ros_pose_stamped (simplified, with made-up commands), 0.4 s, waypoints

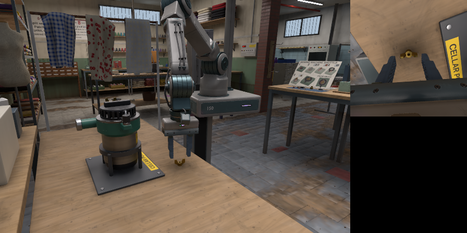R 465 -311 44, -1 0 -100, -4 -100 0, 48. Base. Camera 1102 -508 355, -93 26 -27, 28 96 -1
pose: {position: {x: 0.4655, y: -0.3109, z: 0.0440}, orientation: {x: 1.000, y: -0.022, z: -0.004, w: 0.002}}
gripper: {position: 0.0482}
base: {forward: 0.0000, left: 0.0000, turn_left: 0.000}

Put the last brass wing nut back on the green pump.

pose: {position: {x: 0.4651, y: -0.3109, z: 0.0230}, orientation: {x: 1.000, y: -0.023, z: -0.004, w: 0.003}}
